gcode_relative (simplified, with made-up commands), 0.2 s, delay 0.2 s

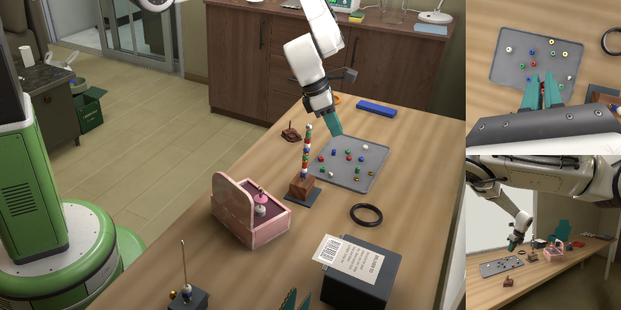R 694 -344 876, 40 -27 -87, -55 -83 0, 11. Base. Camera 60 -1052 1413, 36 75 -56, 90 -43 0

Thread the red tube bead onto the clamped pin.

G91 G1 X-26.5 Y-14.0 Z36.3 A0.0 B0.0 C0.0 S8.2
